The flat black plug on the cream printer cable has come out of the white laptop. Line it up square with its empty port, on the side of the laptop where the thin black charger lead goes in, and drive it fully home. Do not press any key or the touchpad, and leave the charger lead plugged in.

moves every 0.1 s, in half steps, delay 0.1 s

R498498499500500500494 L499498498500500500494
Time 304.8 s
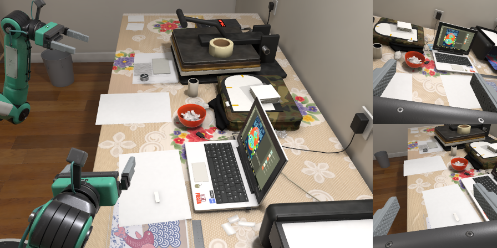C539 R460629374507531595599488496110e416678272 L416625502596525487489488401110e333699510

R508508502499506502500 L512508495501500502500
R522522505496514505489 L533522489502498507486
R535534509493522508500 L551536484501496511500
R545542512493530510490 L565546480502496513490
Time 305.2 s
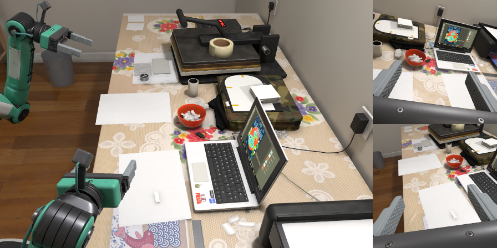C539 R464632375513533594599491489094e416679272 L421629501595528488491489401094e333699511

R548548515492532512500 L571550480504496514500
R548550515492532512490 L575552479504496514490
R550548513492534512500 L576554477502496515500
R550550513490534512490 L574552477502496515490e538484512
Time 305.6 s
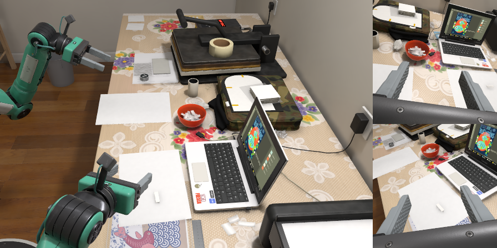C539 R475643379532541586594499466074e416679273 L438641496592539491495490401074e335696513

R548550513490534512500 L576552477504496516500e548486508
R548550513492534512490 L578552478504496516490
R548550513492534512500 L576554477504496516500
R549548511490534512490 L576554477504496516490
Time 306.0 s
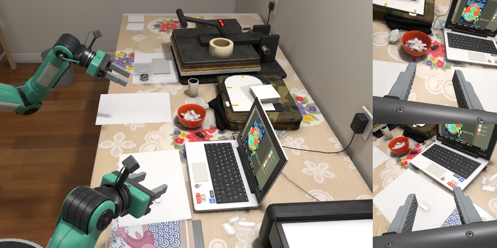C539 R486655383548550572582504443054e418680278 L455653492586550495499491400054e345692516

R547548510490534512500 L576552477502496515500
R547550510492534512490 L576552477502496515489e571504472
R546550512492532512500 L574552477502496515500e571506465
R545550510490532512490 L574552477504496514490e572502463
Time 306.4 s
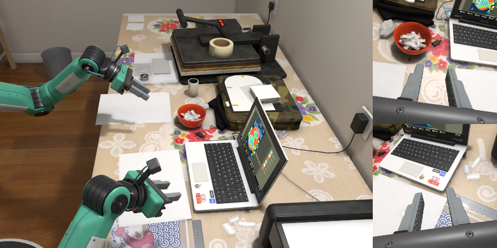C539 R497667386559560554564507423034e421681288 L472666488580560498503493400033e359691513

R545550510490534514500 L576552477504496514500
R545548512490534512490 L577552475502496515490
R543548511492534512500 L574550477502496515500
R543550511492534512494e522478553 L574550477504496516494
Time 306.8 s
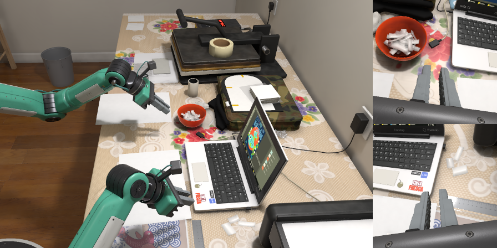C539 R508678389564569533542505409014e425681300 L490678483572569502507496400013e374691505

R541546510492532512500e530458538 L570548477504496514500
R538542507492530512495e532448533 L566544476502496513495
R532536506493526508500e528450532 L556538480501496511500
R524526505494520506500e522458530 L545526484501498509500e541474483
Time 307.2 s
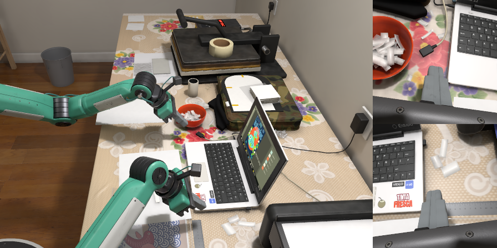C539 R517689391563577513518502402000e431673309 L505689479564577506510499401000e388689496

R514516502496512505500e514472521 L526514489e527474500
L509502499
L500498500500498500500
hold
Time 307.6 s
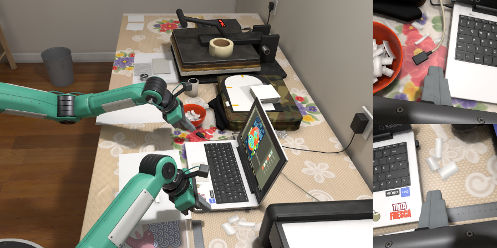C539 R520692392561579507511500401000e434667313 L510693478561579507511500401000e393685494

hold
hold
R499498498 L497496497
L497494497
R497496497
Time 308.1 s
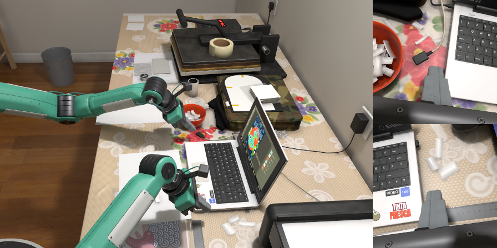C539 R520692392561579507511500401000e434667313 L510693478561579507512500401000e393685494

hold
hold
R498500499 L499498498
R500516506500500508500e506486514 L499506496500502506500
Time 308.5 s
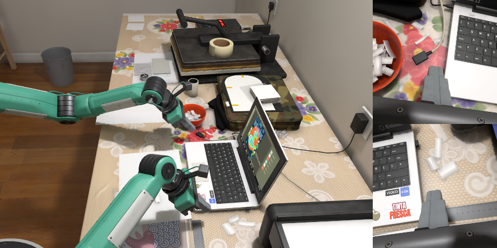C539 R520692392561579507511500401000e434667313 L510692477561579507512500401000e393685494

R500532513499500516500e509476524 L500516494500502513500
R502536513499500516500e508482530 L502522494500502515500
R501536511500500515500 L502522492498502514500
R498530508499500510500 L500522492498500512500
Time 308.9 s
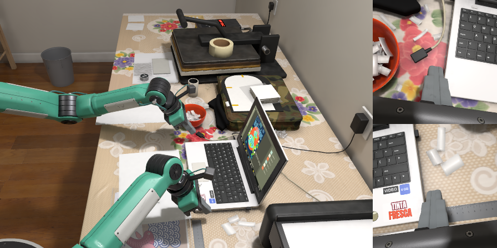C539 R520698394554584506511500401000e435664317 L511696477555583506510500401000e396684492

R496524505 L500522494500500506500
R497514503 L497522495
L497518495
R497498503 L499508491
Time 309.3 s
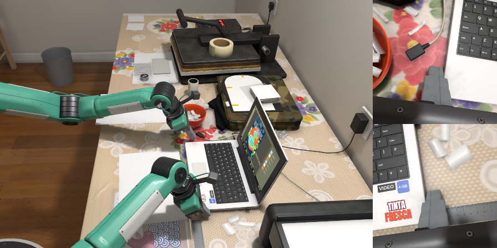C539 R520704396550587506511500401000e435665320 L511702476550586505510500401000e397684491

R497498510 L500500487
R496498511 L500498485
R495498511 L498496485e506492500
R489498509 L490496484e501490511
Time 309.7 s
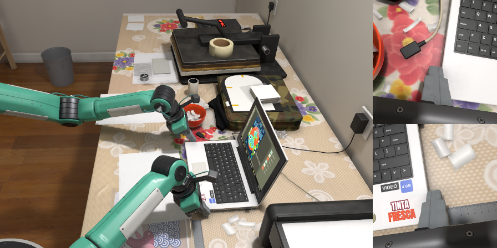C539 R520704397550587505511500401000e435664322 L511703474550586506510501401000e397684490

R481498509 L482496484e493496515
R472498510 L469496484
R464498508 L462496482
R462498509 L461496484
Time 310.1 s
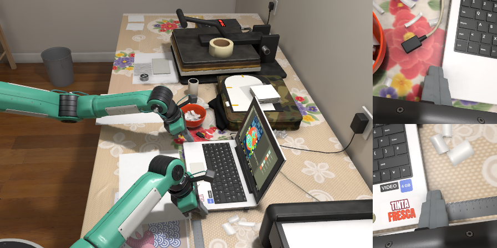C539 R518704397550587504510499401000e435665320 L508703474550586507511501401000e395684494

R464498508 L463498483
R470498510 L469498484
R477498508 L477498487
R487498502 L487498494
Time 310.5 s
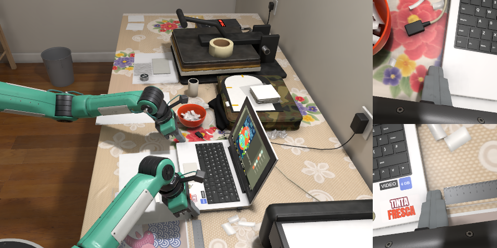C539 R512704396550586504510499401000e434668316 L501703473550586507511501401000e390686497

R493498496 L494498500
R499498491 L498498508
R502494486 L499494510
R504480487 L500474508
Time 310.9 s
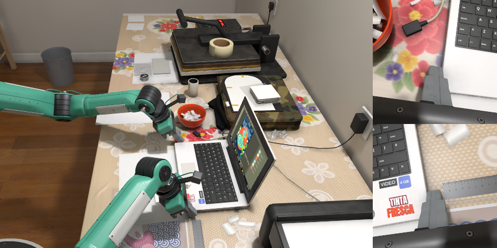C539 R511704396550587505511500401000e433668315 L500703474550586505510500401000e388686498

R510464488501498498500 L500452506500504500510
R531460493502498494500 L508450507499514498500
R552462493502498492500 L519460508499526496516
R564470497501498490500 L524472511499532496500
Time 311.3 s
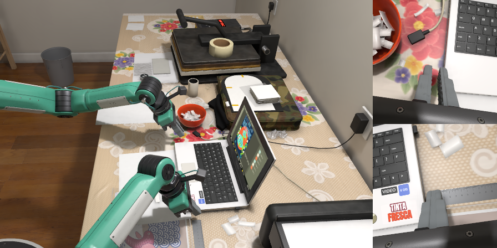C539 R515698394551586506512500401000e435665314 L501695476551586503505500400010e390682500

R564478496501498490500 L526480512497534495510
R553484497501498490500 L526484510497536495500
R540486498500498492500 L524484510497536495510
R521490498501498496500 L522484509498534493500
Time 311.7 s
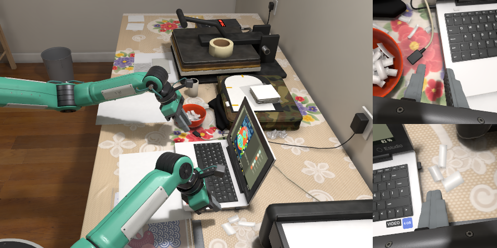C539 R528694394557582508513500401000e437659319 L507691479552584488479499402028e392677502

L524484510498534493509
L522484509499536496500
L522484509499536496508
L520486508498534493500
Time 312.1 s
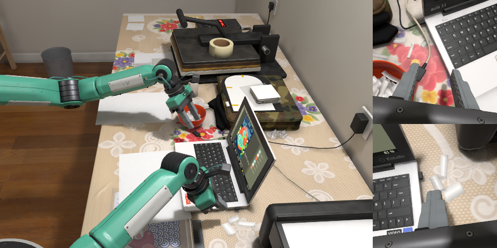C539 R531693394558581509514500401000e437658320 L512688481550582473454499411047e396672502

L519486508497530495505
L515488507499524496500
L509490505501518496500
L503494503501510498500
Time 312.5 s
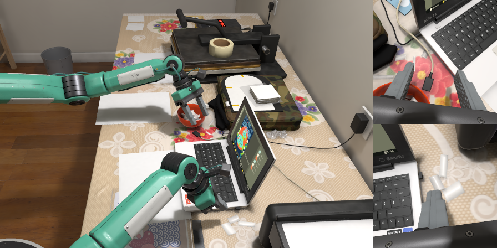C539 R531693394558581509514500401000e437658320 L517686484545580461434500424060e402666499

hold
hold
hold
hold
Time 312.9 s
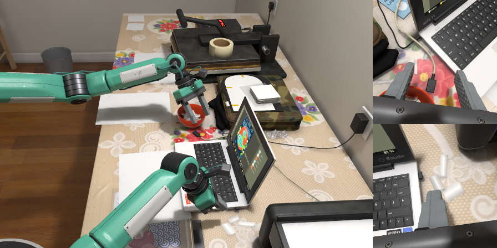C539 R531693394558581509514500401000e437658320 L518686484544580459431500428060e403665499

R499496498 L499496498
Re500506508 Le509504490
Re502512507 Le511510491
Re503514505 L497496497e510512495
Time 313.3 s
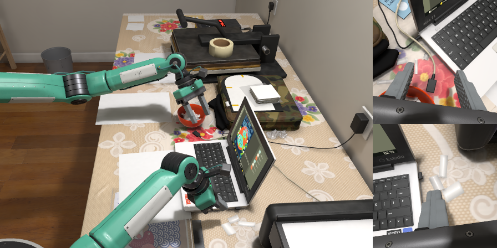C539 R531692393558581509514500401000e437659320 L518685484544580459431501427060e404665498

Re505514506 Le511512497
Re505518506 Le511516497
Re505520506 Le514518496
Re505518506 Le514516496
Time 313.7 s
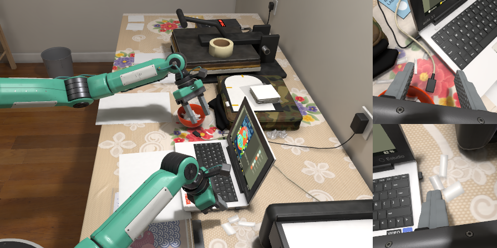C539 R531692394558581509514500401000e438662320 L518686484544580459431500427060e405669499

Re505518506 Le512514495
Re505516506 L499496498e512514495
Re504514507 Le512512495
Re502512507 Le510510495
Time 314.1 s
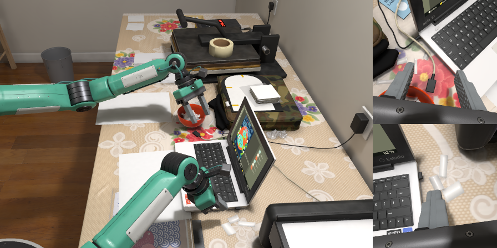C539 R531692394558581509514500401000e439667320 L518685484544580459431501427060e406674499

R496498499 L497498497
hold
hold
L498498499
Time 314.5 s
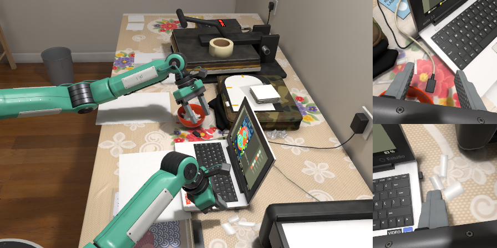C539 R531692394558581509514500401000e439668320 L518685484544580459431500427060e407675499

R499500498
hold
L499498498500500500466
L497504497503500505500
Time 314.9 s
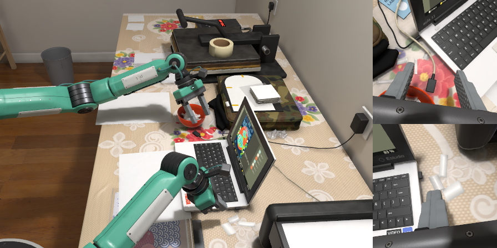C539 R531693394558581509514500401000e439668320 L518685484544580459431500427060e407675499

L497510497508502509500
L494512498512504514500
L494514500514504517500
L494518500515504519500
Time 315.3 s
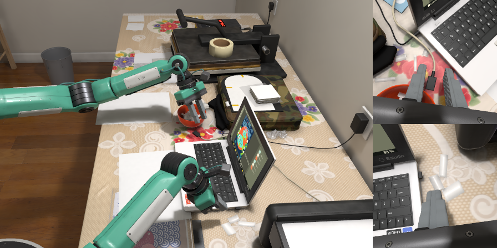C539 R531693393558581509514500401000e439668320 L518688484538585462430499428026e409673497

L494522500517504520500
L492524498518506522500
L492524500520506523500
L492520500520504523500
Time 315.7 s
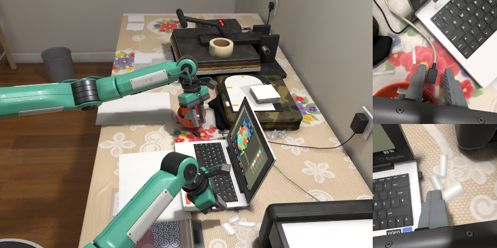C539 R531693394558581509514500401000e439668320 L517693485522593472428497431026e415666492

L492518500519504520500
L494516500516504517500
L494516500514504517500
L492516498510504514500
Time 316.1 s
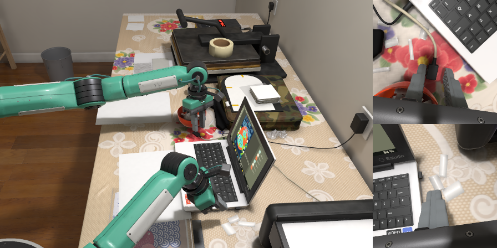C539 R531693393558581509514500401000e439668320 L516698486506599485426494432026e421659484

L492520498508502509500
L494526498505500506500
L494528498
L493522496
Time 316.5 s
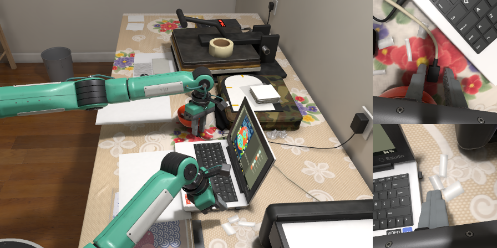C539 R531693394558581509514500401000e439668320 L516703486498600490426492433026e425654476

L494514500502500499500
L494510498
hold
hold
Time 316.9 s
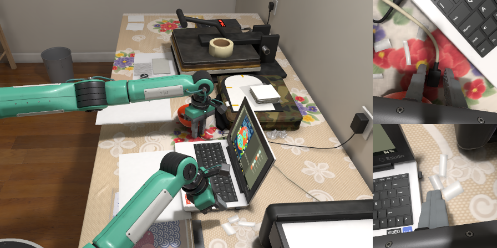C539 R531692393558581509514500401000e439668320 L516706486498600492426493433026e424656476

hold
L494510498498500501474
hold
hold
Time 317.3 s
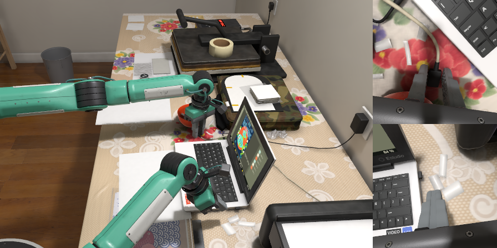C539 R531693393558581509514500401000e439668320 L516706486498600492426493433017e425656475

hold
L493508496
L496494493500492500500
L500478487500480500500
